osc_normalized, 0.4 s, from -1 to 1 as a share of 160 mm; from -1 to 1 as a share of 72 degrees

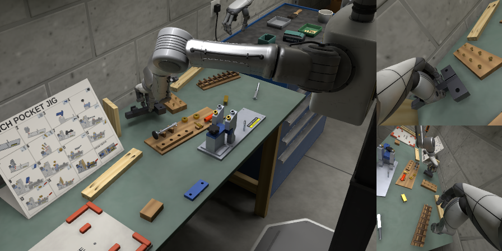R 609 -324 1122, 0 0 -100, 57 82 0, 51, tips 13 17 134, 25 85 136, 7 85 135, -11 44 71. L 755 143 915, 0 1 -100, -91 41 0, 15, tips 16 -35 134, 26 -66 135, 7 -66 135, -11 -47 60. Base. Camera -129 1173 1806, 45 -67 -59, -83 -55 0

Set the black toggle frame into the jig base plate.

[-0.002, 0.002, 0.002, 0.000, 0.000, 0.000, 0.01, 0.000, 0.000, 0.000, 0.000, 0.000, 0.000, 0.000, 0.000, 0.000, 0.000, 0.000, 0.000, -0.361, -0.182, 0.209, 0.004, 0.006, -0.397, 0.99, 0.000, 0.000, 0.000, 0.000, 0.000, 0.000, 0.000, 0.000, 0.000, 0.000, 0.000, 0.000, 0.000, 0.000, 0.000]
